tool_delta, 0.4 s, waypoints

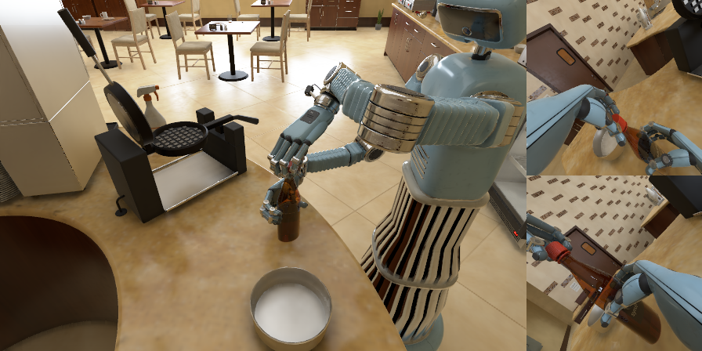R 62 590 627, 50 0 -87, -87 0 -50, 68, tips 17 46 129, 25 130 127, 6 131 127, -11 132 123, -28 130 107. L 58 437 629, 0 100 0, 74 0 68, 51, tips 16 -55 128, 24 -122 127, 7 -122 127, -11 -122 122, -28 -124 106. Camera 704, -2 60 80, 100 3 0

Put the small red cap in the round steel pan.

R500500500500500500485t499517500i499483500m500491499r500496500l500498500 L498499501500500559498t500499500i500500500m500500500r500500500l500500500
